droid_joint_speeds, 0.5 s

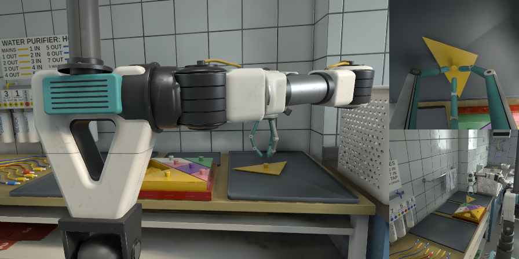R joints 98 66 -88 83 -89 95 51, 557 -408 71, 0 0 -100, -83 56 0, 28, tips 0 -21 199, 18 10 200, -17 10 199. Torso joints 307. Base. Camera -410 -253 324, 98 13 -15, 13 -99 -4

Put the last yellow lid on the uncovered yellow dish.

[-0.01, 0.00, 0.00, 0.00, 0.00, -0.01, 0.00, 0.84, 0.000, 0.000, 0.000, 0.000, 0.000, 0.000, 0.000, 0.000, 0.000, 0.000, 0.000, 0.000, 0.000]
